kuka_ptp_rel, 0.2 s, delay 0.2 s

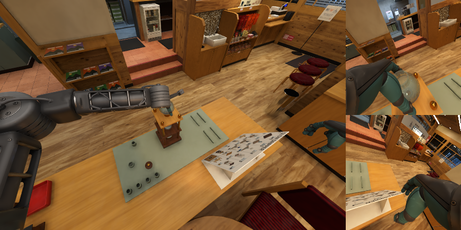R joints 78 84 -65 107 74 -71 30, 536 -458 411, 0 0 -100, 99 -11 0, 62, tips 15 8 125, 23 85 126, 6 85 126, -10 41 66. L joints 104 35 -107 97 61 -76 114, 639 143 349, 17 -21 -96, -76 -65 0, 95, tips 15 8 124, 23 -101 126, 6 -102 125, -10 -40 66. Torso joints 496. Head 13 52. Camera 234 16 814, 61 13 -78, 22 -98 0

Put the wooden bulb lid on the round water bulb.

R: GRIP(61.9)
L: PTP_REL {A1 0.21, A2 -0.02, A3 0.22, A4 -0.08, A5 0.27, A6 -0.22, A7 -0.26}
L: GRIP(94.8)
